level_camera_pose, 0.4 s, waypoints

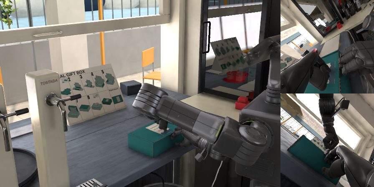R 153 683 1385, -58 55 61, -44 -83 34, 19, tips 15 30 125, 21 63 126, 4 64 125, -13 64 121, -27 66 110. L 104 644 1426, 10 96 27, -36 28 -89, 0, tips 21 -44 80, 17 -48 125, 6 -43 75, -10 -40 66, -22 -38 60. Base. Camera 729, -1 31 95, 100 2 0
R538671596442555561456417534019t500500500i500500500m500500500r500500500l500500500 L526661606510596527464528411000t500500500i500500500m500500500r500500500l500500500 B500500500

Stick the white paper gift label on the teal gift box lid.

R538671596442554561457416534020m501500500 L529662604511596525463527411000t500499500i501506497m500501500
